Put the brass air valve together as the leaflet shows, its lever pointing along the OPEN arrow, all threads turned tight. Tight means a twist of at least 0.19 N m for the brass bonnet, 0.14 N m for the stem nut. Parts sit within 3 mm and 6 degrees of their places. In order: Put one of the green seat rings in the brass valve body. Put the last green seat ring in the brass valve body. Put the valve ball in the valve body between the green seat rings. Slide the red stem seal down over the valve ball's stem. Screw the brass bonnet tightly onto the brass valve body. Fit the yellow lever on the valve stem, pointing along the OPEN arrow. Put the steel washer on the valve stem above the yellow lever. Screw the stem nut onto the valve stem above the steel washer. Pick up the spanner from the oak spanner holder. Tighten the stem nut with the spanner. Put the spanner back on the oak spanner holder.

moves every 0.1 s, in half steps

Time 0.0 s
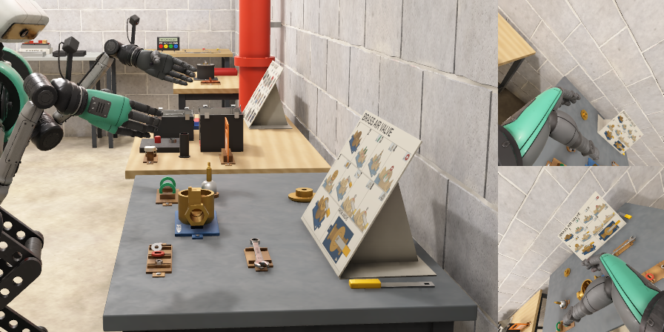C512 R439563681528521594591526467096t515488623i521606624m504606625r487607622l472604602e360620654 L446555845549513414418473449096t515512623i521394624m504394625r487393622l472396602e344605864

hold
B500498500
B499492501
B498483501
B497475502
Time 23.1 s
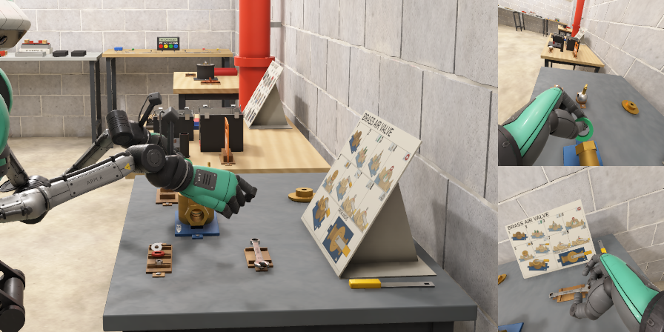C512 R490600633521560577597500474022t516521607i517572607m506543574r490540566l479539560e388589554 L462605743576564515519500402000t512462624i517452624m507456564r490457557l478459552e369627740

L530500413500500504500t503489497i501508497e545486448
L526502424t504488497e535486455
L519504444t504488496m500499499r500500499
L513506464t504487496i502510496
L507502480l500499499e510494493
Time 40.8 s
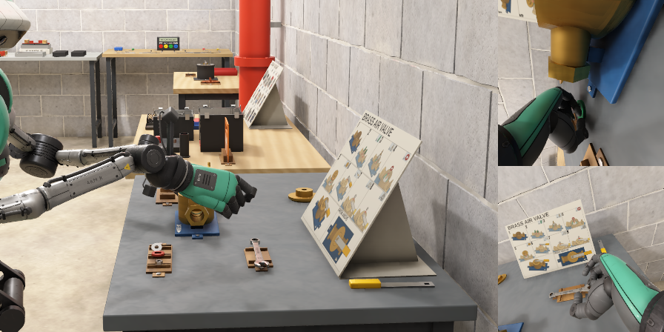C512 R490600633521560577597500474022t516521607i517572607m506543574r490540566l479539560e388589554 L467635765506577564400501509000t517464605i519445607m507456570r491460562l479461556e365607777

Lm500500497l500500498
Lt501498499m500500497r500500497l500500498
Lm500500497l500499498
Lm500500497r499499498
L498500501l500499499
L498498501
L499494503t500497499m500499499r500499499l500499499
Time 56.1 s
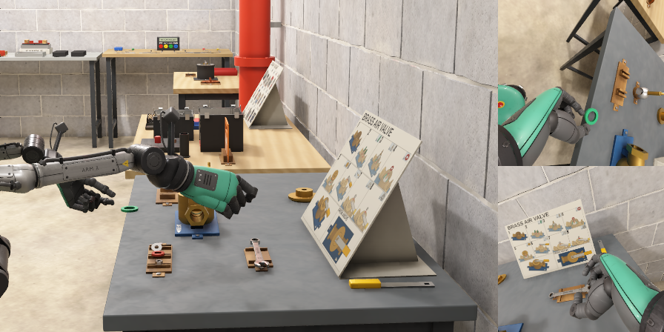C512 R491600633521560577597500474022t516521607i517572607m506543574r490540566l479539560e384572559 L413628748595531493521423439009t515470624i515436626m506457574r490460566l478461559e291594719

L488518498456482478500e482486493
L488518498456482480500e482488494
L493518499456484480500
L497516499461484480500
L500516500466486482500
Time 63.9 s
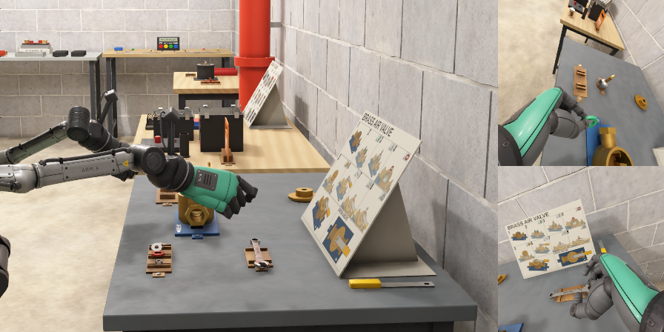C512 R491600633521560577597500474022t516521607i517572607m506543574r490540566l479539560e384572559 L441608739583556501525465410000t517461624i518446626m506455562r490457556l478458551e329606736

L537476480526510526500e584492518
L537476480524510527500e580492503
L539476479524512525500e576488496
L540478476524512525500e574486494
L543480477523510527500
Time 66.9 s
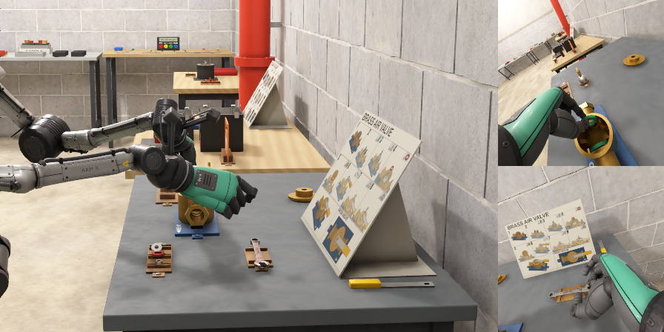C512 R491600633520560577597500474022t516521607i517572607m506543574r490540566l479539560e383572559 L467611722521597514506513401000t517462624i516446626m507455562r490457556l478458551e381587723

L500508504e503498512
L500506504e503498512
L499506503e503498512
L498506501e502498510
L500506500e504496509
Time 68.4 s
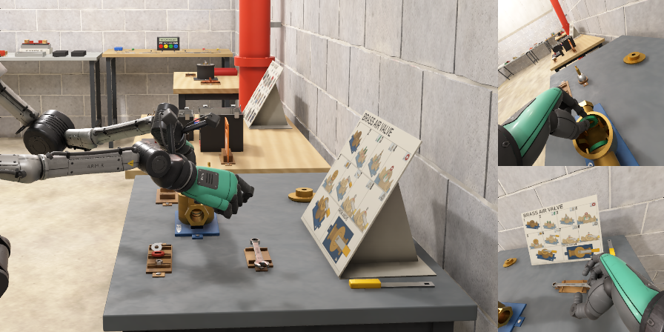C512 R487602635507566574600497493022t516521607i517572607m506543574r490540566l479539560e386566557 L467613723521597514505513401000t517464625i519445626m507455562r490457556l478458551e383585728

R481508511485466496500 L492460508499504503500t500502500i501498500e489512481
R480508513485466496500 L493458529500514504500t499505500i500493500m500501502r500501501l500501501e490508513
R480508513485466496500 L499468553499524507500t499510499i498489499m500501505r501503503e491502554
R480508515483466496500 L505476572498530510500t499514500i497485499m500500506r500502506l501502505e487500571
R479510518484464498500 L509484577496534511500t499512500i497488499m500500506l501501504e483500568
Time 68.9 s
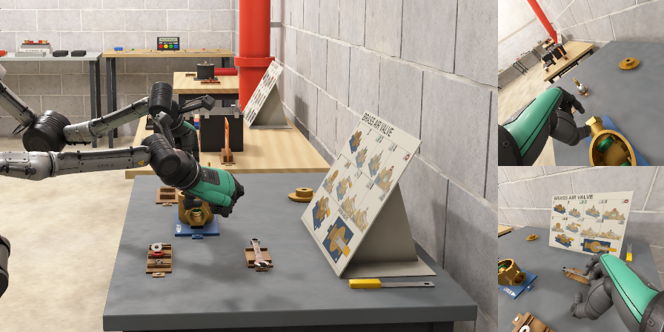C512 R482605638490576565597495522022t516521607i517572607m506543574r490540566l479539560e390566558 L467604733518598509489511401015t516474624i518433626m507456567r490460559l478460553e380587736

R480508515486464497500 L510488579498534510500t499507500i498493500m500500505r500500503l501502504
R480508513485466496500 L510488579498534510500m500501505r500500502l501501503
R480510513485466496500 L511490580498536510500i499499500r500500502e478498551
R478510516485466496500 L509492583497536508500r500500502l500500502e477494549
R478512516486466493500 L509496587498534510500r500500502
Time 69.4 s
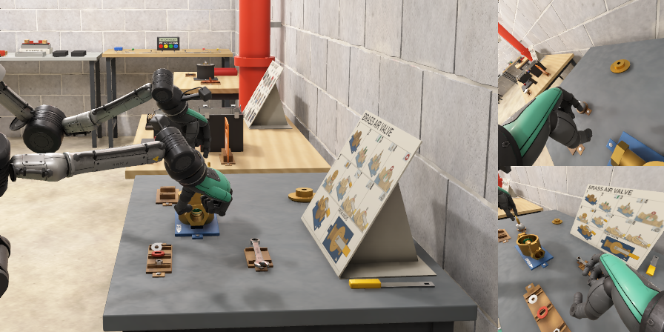C512 R475608641474584547585497552022t516521607i517572607m506543574r490540566l479539560e395568563 L469602754511599502457506410025t515481624i515426625m507456574r490460564l479461558e375586751

R477510517488466492500 L511496591499534509500r500500502l500500501
R474514516488466492500 L512500595499534509500l500499501
R474514516489466490500 L512502595501534508500
R472516516491466489500 L509510587501532508500
R472516516491466489500 L507520573501528508500
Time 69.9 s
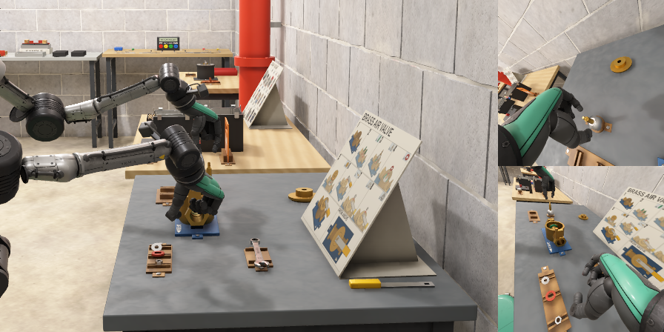C512 R468612645469591529564497577022t516521607i517572607m506543574r490540566l479539560e398570567 L473602779503600499430501428025t515481624i515426625m507456574r490460566l478461559e372580763

R470516517493466488500 L504528546502518504500
R470516517492466486500 L502530521501510502500
R470518517492466486500 L501522506
R470518517493466488500 L500510500500502500500
R468518518494466487500 L499504498
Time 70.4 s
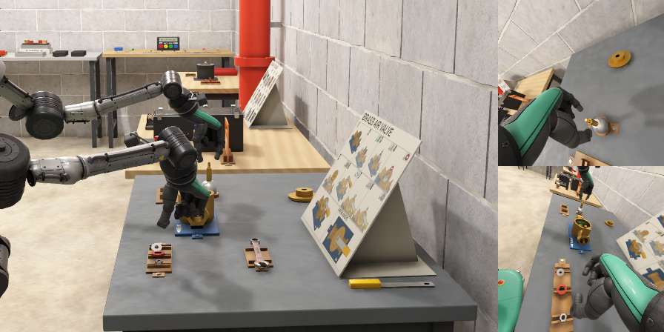C512 R461617649474596512536498593022t516521607i517572607m506543574r490540566l479539560e400572570 L473608785500600500423500436025t515481624i515426625m507456574r490460566l478461559e371579765

R470518515494466485500
R473522514494468487500
R477524512495472489500
R486526508496480491500
R493526503498486494500
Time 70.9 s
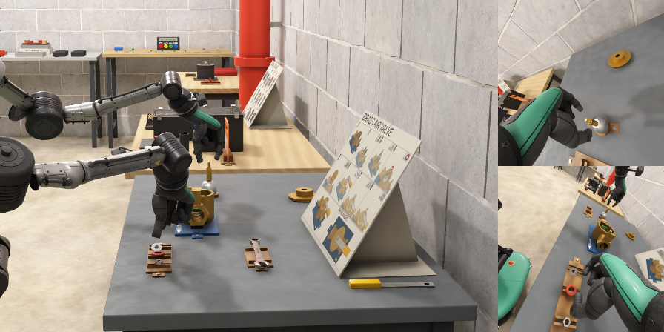C512 R455623652483599502510500600022t516521607i517572607m506543574r490540566l479539560e401574572 L473609785500600500423500436025t515481624i515426625m507456574r490460566l478461559e371579765

R496518502499492498500
R498508501
hold
R500500500500500500500
hold
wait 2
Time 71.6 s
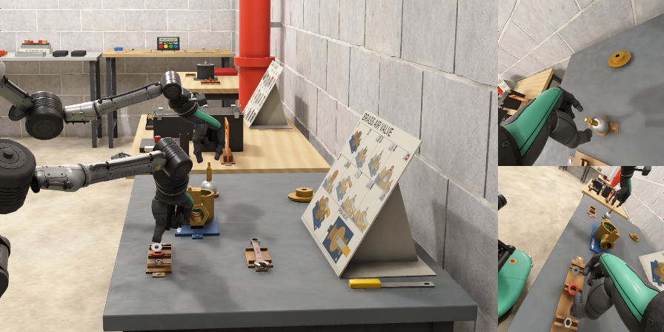C512 R454626652484599501506500600022t516521607i517572607m506543574r490540566l479539560e401575573 L473609785500600500423500436025t515481624i515426625m507456574r490460566l478461559e371579765

R498520496 L500508500t500495500i500505500
R498540494 L500516500
R498544496 L501526502t500495500i500505500
R499536498 L503530501t500496500i500505500
R500522500 L502534499t500496500i500505500
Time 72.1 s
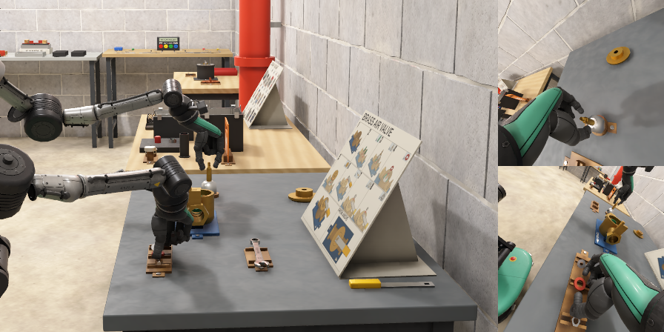C512 R454635651484599501506500600022t516521607i517572607m506543574r490540566l479539560e400578574 L474614785500600500423500436015t515474624i515433625m507456574r490460566l478461559e370580764

L500532500t500496500i500505500
L498520501502502499500t500496500i500505500
Lt499496500i500505500
Lt499496500i500505500
Lt500496500i501506500
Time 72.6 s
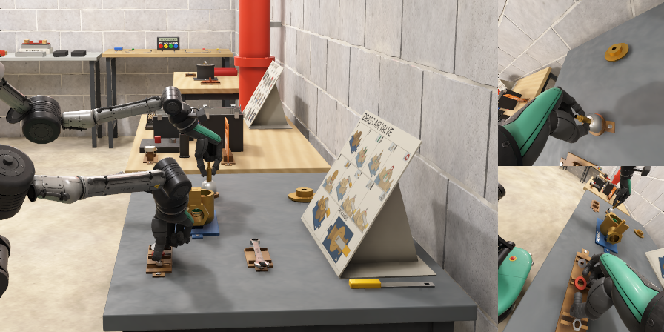C512 R454635651484599501506500600022t516521607i517572607m506543574r490540566l479539560e400578574 L474618785500600500423500436005t515468624i515440626m507456574r490460566l478461559e370581764

Lt500496500i501506500
Lt500499500i500502500
Lt501493498i501507497r500500499
L500500500t501486496i502513495m500500497r500500497l501500497
Lt502482494i503517493
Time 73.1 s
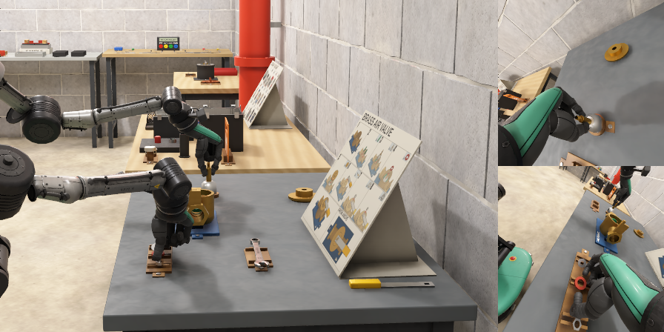C512 R454635651484599501506500600022t516521607i517572607m506543574r490540566l479539560e400578574 L474618785500600500423500436002t515467624i516443625m507456572r490460564l479461558e370581764

Lm500500497r500500497
Lt502482494i503517494m500500497r500500497l501500498
L500496500i503517493m500500497l501500498
L499480498m500500497r500500497l500500498
L500462496500502500500
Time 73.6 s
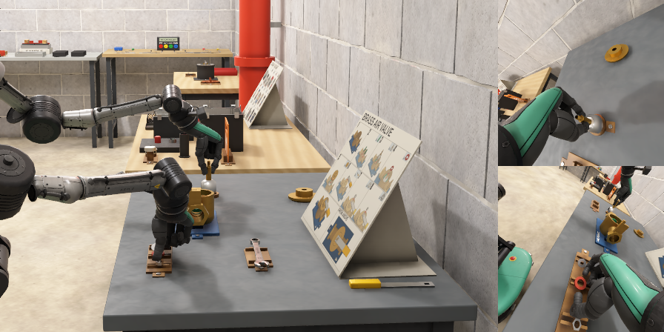C512 R454635651484599501506500600022t516521607i517572607m506543574r490540566l479539560e400578574 L474616785500600500423500436002t515466624i516443625m507456568r490460560l479460554e370581764

L498454481500512500500m500500497r500499497l500500498
L497460467498524501500
L496470456498532501500m500500497r500499498l500499498
L497476451500536500500
L498480449500538500500
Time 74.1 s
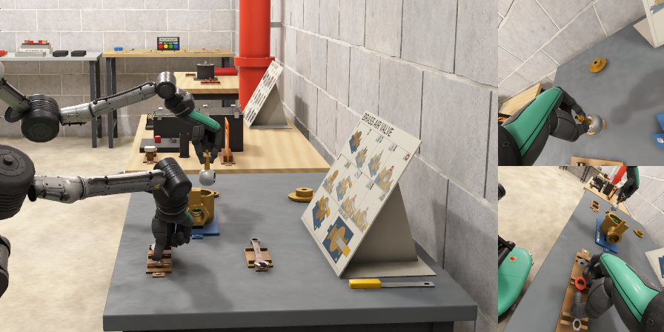C512 R454635651484599501506500600022t516521607i517572607m506543574r490540566l479539560e400578574 L473608776500600500411500455002t515466624i516443625m507456564r490459557l478460552e368581765

L498480449498538501500m500499498r499499499l500499499e494496511
L496480450498538501500
L496478450500538500500
L497478447500538500500i503517494r500498499
L497480447498538501500
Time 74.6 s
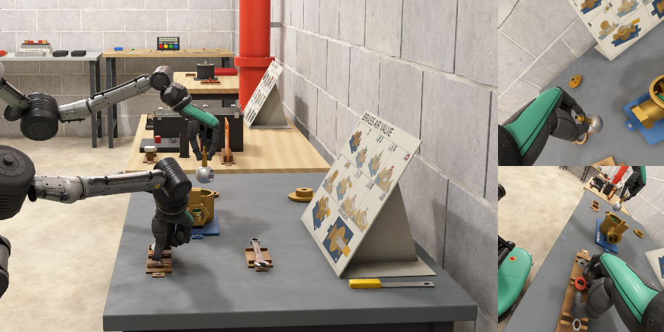C512 R454635651484599501506500600022t516521607i517572607m506543574r490540566l479539560e400578574 L472603761500600500400500493002t515466624i516443626m507455562r490457556l478459551e367580767

L498480449498538501500
L498480449498538501500
L496480450500536500500
L496480450500536500500
L496480450498538501500
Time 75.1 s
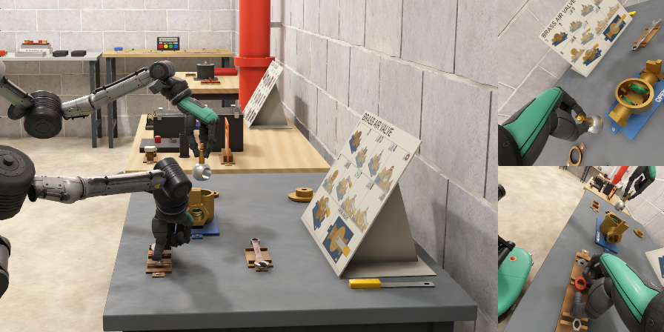C512 R454635651484599501506500600022t516521607i517572607m506543574r490540566l479539560e400578574 L471598749500600500403500524002t515466624i516443626m507455562r490457556l478459551e370579767

L497482447498538501500
L496486445500538500500
L496488441500538500500
L496492434498536501500
L495496433498536501500
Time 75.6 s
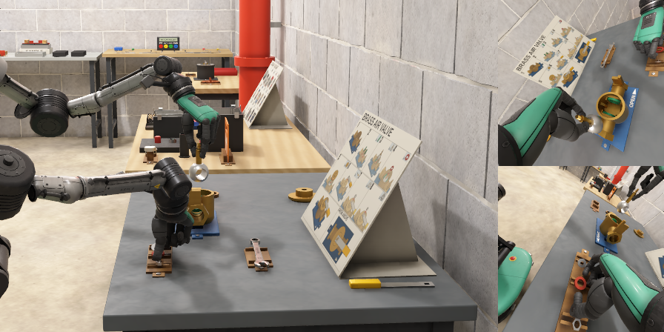C512 R454635651484599501506500600022t516521607i517572607m506543574r490540566l479539560e400578574 L470595731500600500420500559002t515466624i516443626m507455562r490457556l478459551e375577763

L495502433500534500500
L495506437500530500500
L496504450500524500500
L497502467498516501500
L499500483498508501500
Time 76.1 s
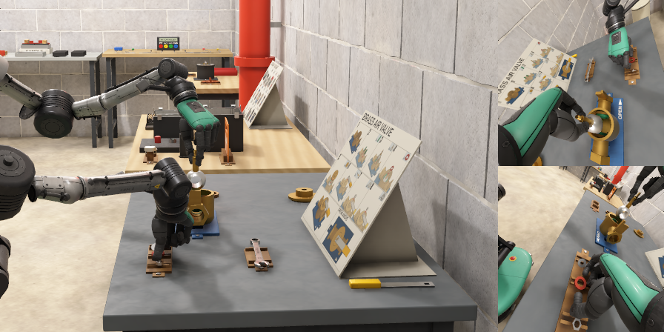C512 R454635651484599501506500600022t516521607i517572607m506543574r490540566l479539560e400578574 L469597718500600500435500576002t515466624i516443626m507455562r490457556l478459551e379577758

L499500492500504500500
L498498496
Lt503482494i503517493
hold
hold
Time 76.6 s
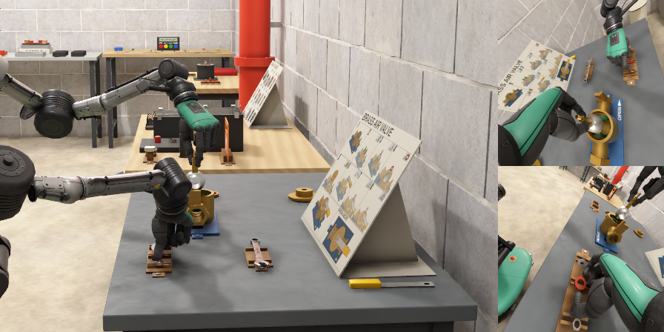C512 R454635651484599501506500600022t516521607i517572607m506543574r490540566l479539560e400578574 L469597717500600500436500577002t515466624i517443626m507455562r490457556l478459551e380577758

hold
Rt501505500i501495501 L500514500497500499500
L499532498497498499500
Ri500495500 L499540498497498499500
Rt500502500i500494500 L500536500
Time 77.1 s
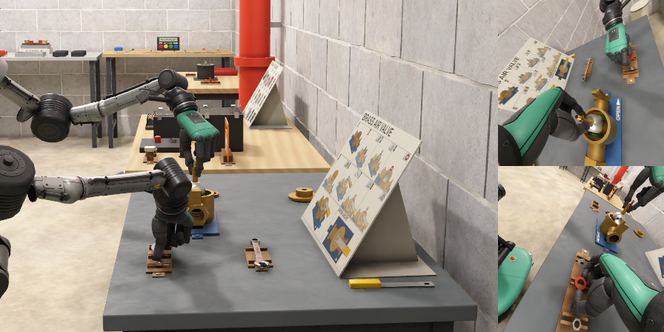C512 R454635651484599501506500600014t517526607i517567608m506543574r490540566l479539560e400578574 L469604717501600498435502576002t515466624i517443626m507455562r490457556l478459551e378579757

Ri500495500 L500534500
Rt500502500i501495500 L500530500
Rt500499499i500499499 L497526499
Rt500502498i500497498m500500498r500500498l500500498 L497520499
Rt500503498m500500497r500500497
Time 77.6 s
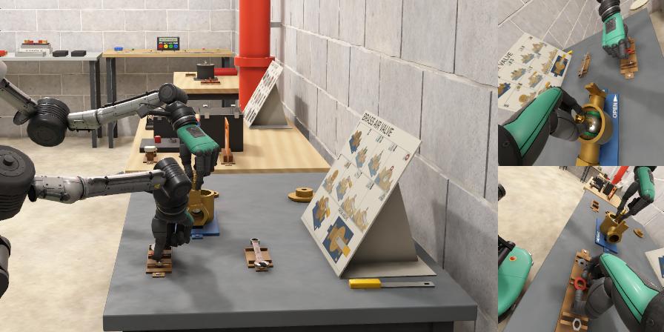C512 R454635651484599501506500600012t517527606i518563608m506543573r490540565l479539559e400578574 L469611717501600498435502576002t515466624i517443626m507455562r490457556l478459551e376582756

Rt501504499i501496499m500500497l501500497 L500500500
Ri501495499m500500497r500500497
R497498499t500503499m500500497r500500497l501501497
R497488499m500500497r500500497
R498476501i501495498m500500497r500500497l500500498
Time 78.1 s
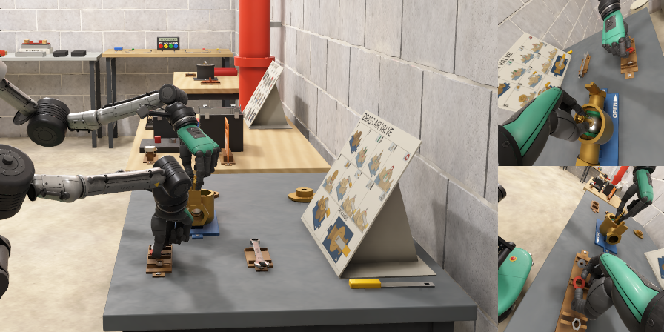C512 R454634651484599501506500600009t518528607i518562608m507543568r491540561l479540555e400578574 L469611717501600498435502576002t515466624i517443626m507455562r490457556l478459551e376582756

R500460500t500503498m500500497r500500497l500500498
R500450500m500500497l500500498
R499450498m500500497r499501498l500501498
R497456499m500501498
R498472501m500501498r500501499l500501499e506486493 Lt504482493
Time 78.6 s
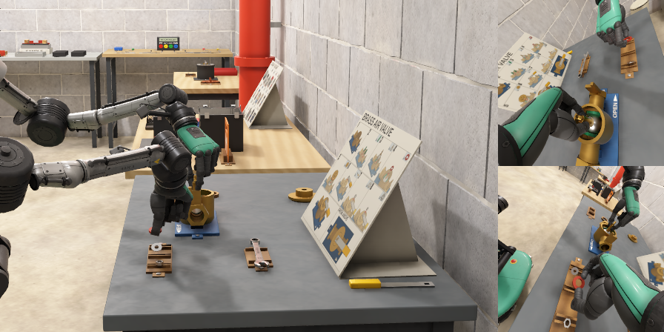C512 R454622651484599501506500600009t518529607i518562608m507544564r490541558l479540552e401574572 L469611717501600498435502576002t515466624i517443626m507455562r490457556l478459551e376582756

R500490500m500501499r500501499l500501499
hold
hold
R503492512500508500500r500501499 L498500501t501487496i501513495
R504484524500518500500 Lt500496499i500505499
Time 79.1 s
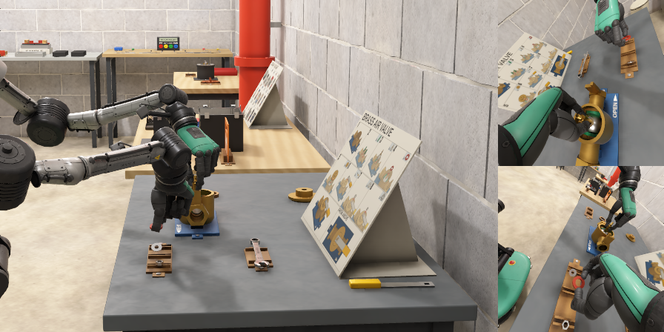C512 R455621653484599501510500600010t518529607i518562608m507545563r490542556l478541551e401573571 L469611717501600498435502576002t517466624i516442626m507455562r490457556l478459551e376582756

R507476536500526500500 Lt500501500i501500500
R510472544500532500500 L500494500t500501500i501499500
R511468550499536498500 L499476498t500502500i500499500
R509468551499538498500 L500454500t500502500i500498500
R511468550502540499500 L500436504500498500500t500505500i500493500m500500502r500501501l500501501
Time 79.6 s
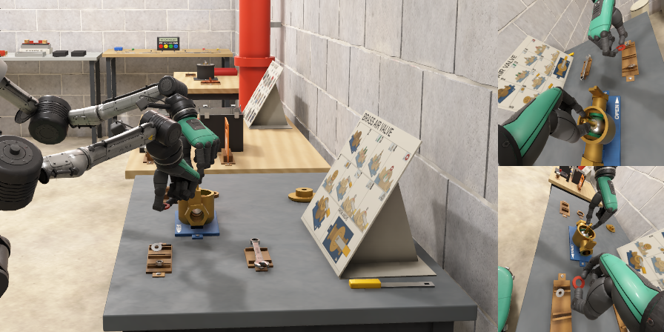C512 R457613665486599506540501591010t518529607i518562608m507545563r490542556l478541551e404574574 L469605717501600498435502576007t517469624i517440626m507455562r490457556l478459551e377581757

R511468552502540499500 L498432510496494502500t499510500i499488499r500501502l501502503
R510470554500538500500 L491448525490484507500t499512500i499487499m500501507r500502506l501502505
R510470554500538500500 L485468541484476509500t499507500r500501504
R513474560500540500500 L482478549481472511500i499496500m499500506r500501506
R514480568500540500500 L482478549481470511500m499500505r500501505l500500502
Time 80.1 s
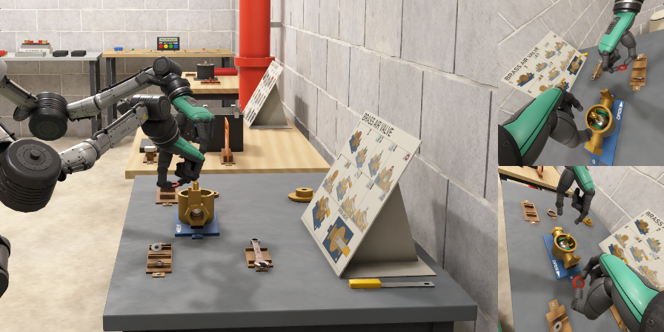C512 R461606681489599511570500571010t518529607i518562608m507545563r490542556l478541551e409578584 L466593726496599485422506562025t516481624i515425625m506456571r490459563l479461556e375579761

R515488576500538500500 L482478549481470512500r500501503
R518492584500538500500 L482480549481470512500m500500502r500500502l500500502
R520498592500538500500 L482480549481470511500m500500501
R519502596499538498500 L482480549481472511500l501500502
R519504594499536498500 L481480552481472511500
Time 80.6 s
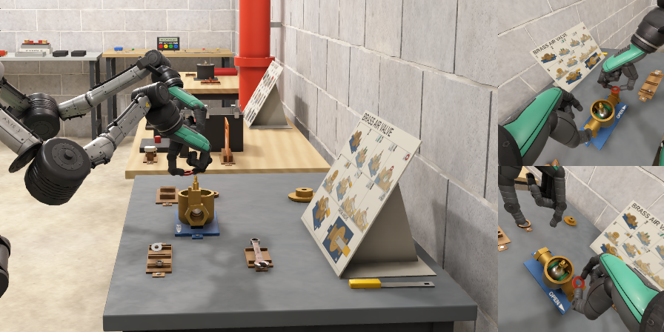C512 R467605704493599514591500542010t518529607i518562608m507545563r490542556l478541551e415581609 L461588738492594466407506537025t515481624i515425625m506456574r490460566l479461559e368580766

R517504586500534500500 L480482550481470511500
R512504564500526500500 L479486553480470509500
R507504541499516498500 L479488553479470507500
R504502520499508498500t499504497r499501500 L477490553480470504500
R502500510500504500500 L476494556480472504500
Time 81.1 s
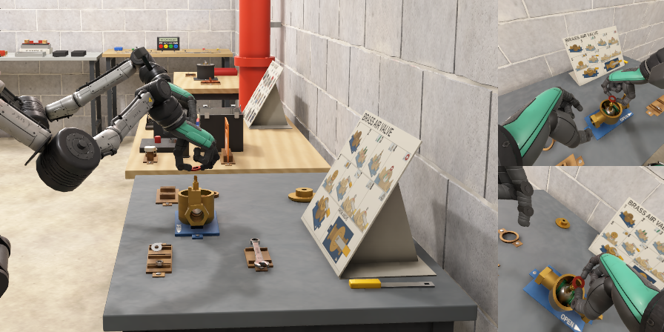C512 R469605717496599515597500526009t518529607i518562608m507545563r490543556l478541551e416579627 L456584752499585447400504508025t515481624i515425625m506456574r490460566l479461559e359583771

L475498559479472502500
L473502559478470501500
L471504560480470498500
L473504559479470496500
L473506559480472498500
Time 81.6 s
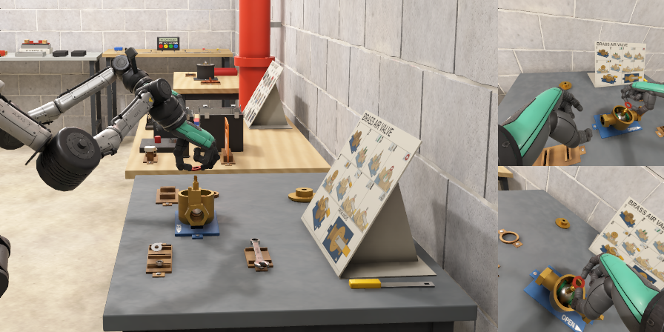C512 R469605718496599515597500526009t518529607i518563608m507545563r490543556l478541551e416579627 L450585767514574434402504483025t515481624i515425625m506456574r490460566l479461559e346587772

L473508559480472498500
L475512554480472498500
L480520544481476497500
L488526527486482497500
L492528512493488499500
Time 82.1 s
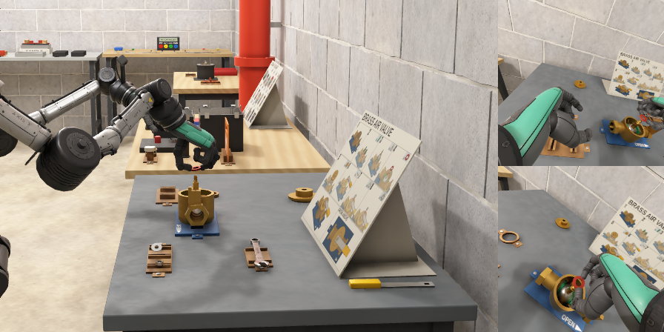C512 R469605718496599515597500526009t518529607i518563608m507545563r490543556l478541551e416579627 L445589780533561427409500459025t515481624i515425625m506456574r490460566l479461559e338591768

L497520503497494499500
hold
hold
hold
R500502500499500503500
R500504500497500508500
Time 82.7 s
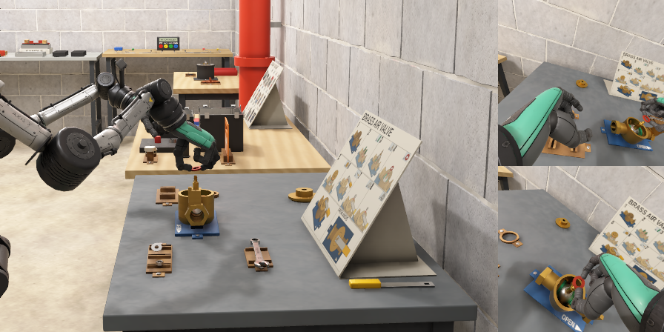C512 R469606718495599515597501526009t518529607i518563608m507545563r490543556l478541551e416579627 L445591780534560428409500458025t515481624i515425625m506456574r490460566l479461559e337593767

R499504498496500511500
R499504498497500508500
R499504498497500508500
R499504498496500511500
R500502500496500511500
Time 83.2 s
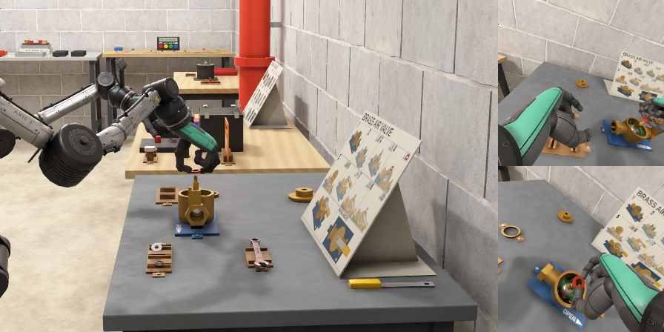C512 R469607717487599511596509526009t518529607i518563608m507545563r490543556l478541551e417578630 L445591780534560428409500458025t515481624i515425625m506456574r490460566l479461559e337593767

R500504500497500508500
R499508498497500508500
R499512498
R500512500499500503500
R500514500
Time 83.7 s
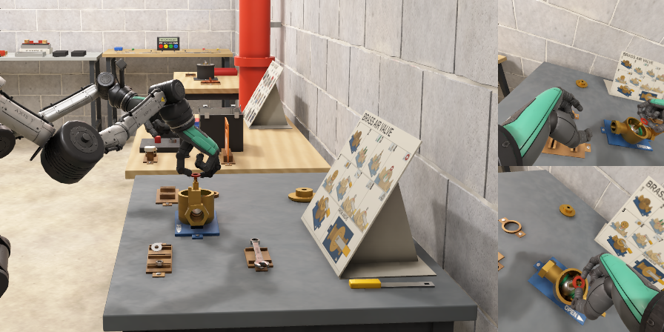C512 R469609717481598509595517525009t518529607i518563608m507545563r490543556l478541551e417577632 L445591780534560428409500458025t515481624i515425625m506456574r490460566l479461559e337593767

R500510500
hold
R499502498
hold
hold
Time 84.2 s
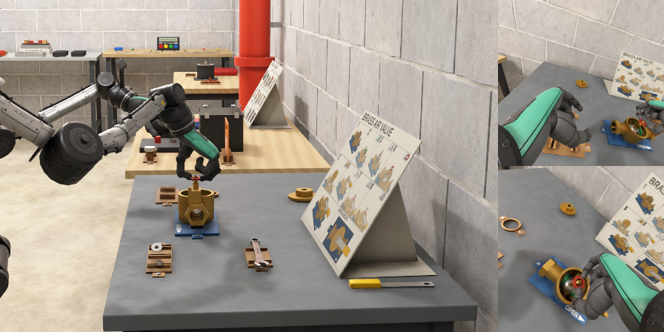C512 R469611717480598509595517525009t518529607i518563608m507545563r490543556l478541551e416577632 L445591780534560428409500458025t515481624i515425625m506456574r490460566l479461559e337593767

hold
R500502500
R500506500
R499510498499500503500
R499510498
R500510500500500500500
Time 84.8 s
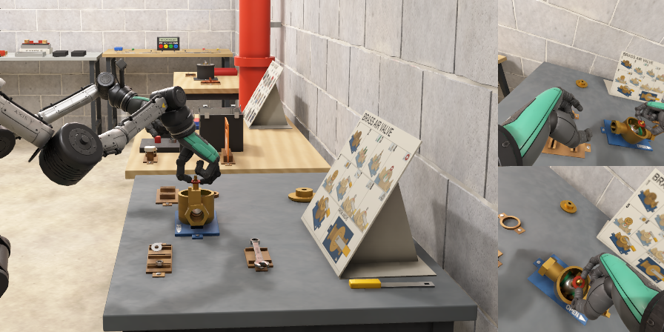C512 R469613717479597508595518525009t518529607i518563608m507545563r490543556l478541551e416578632 L445591780534560428409500458025t515481624i515425625m506456574r490460566l479461559e337593767

R500508500
R500506500
R500506500
R500504500
hold
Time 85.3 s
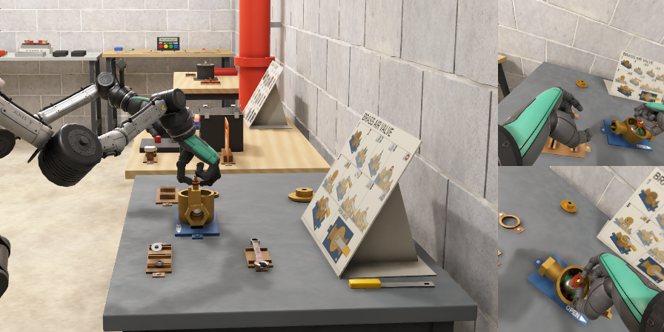C512 R469614717480598508595518525008t517530606i518562607m507545563r490543556l478541551e416578632 L445591780534560428409500458025t515481624i515425625m506456574r490460566l479461559e337593767

hold
Rt500501499i500498500
R500500500500502500500t500499500i500499500
Ri500501500
R498500501500500500500t500498500i500502500
R498498501501498497500t500497500i500503500
R498494501502498495500t500497500i500503500
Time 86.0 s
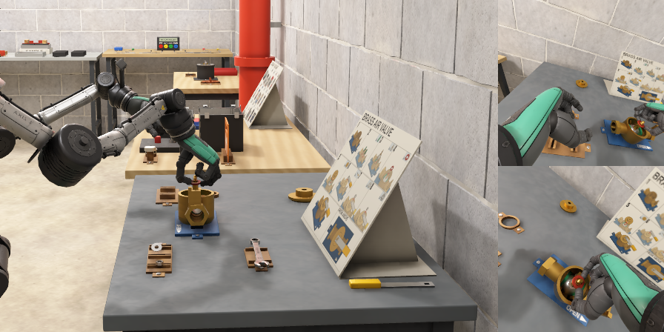C512 R469614717480598509595518525011t517528606i518564608m507545563r490543556l478541551e416578631 L445591780534560428409500458025t515481624i515425625m506456574r490460566l479461559e337593767

R498492501501500493500t499494500i499508500m500499504r500498503l500500502
R499494503503500492500t499496500m500498507r501497504l500499503
R499494503503500492500i499504500m500499507r500498506l501498506
R498494501503500492500m500500506
R500494500503500492500m500501504r500500504l500500503
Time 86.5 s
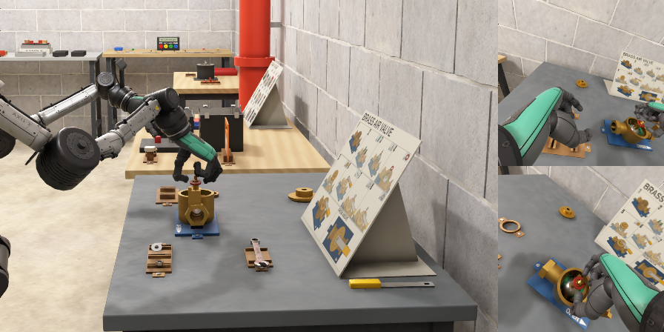C512 R468612717487599511596510526020t517523606i517572608m507543571r490540562l479539557e415580630 L445591780534560428409500458025t515481624i515425625m506456574r490460566l479461559e337593767

R500496500503500492500l500500502e502500490
R499496503503500492500m500500502r500500502
R499494503503500492500r500500502
R498494501504500494500l500500501
R498496501504498494500
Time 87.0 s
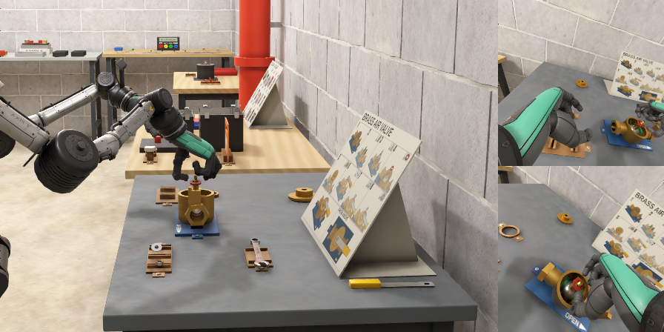C512 R469611718494599514597502526020t517523606i517572608m507543574r490540566l478539559e415580627 L445591780534560428409500458025t515481624i515425625m506456574r490460566l479461559e337593767

R500498500502478495500
R503500501499456498500
R503498501500440500500
R503498501501430502500
R501498502503428501500
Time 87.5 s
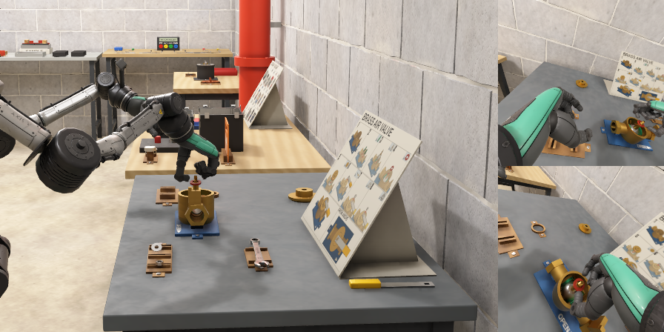C512 R469611718490599511578501563020t517523606i517572608m507543574r490540566l478539559e417578622 L445591780534560428409500458025t515481624i515425625m506456574r490460566l479461559e337593767

R501498502503428501500
R501498502502426499500
R499498503502428499500
R499498503500434500500
R499496503500444500500
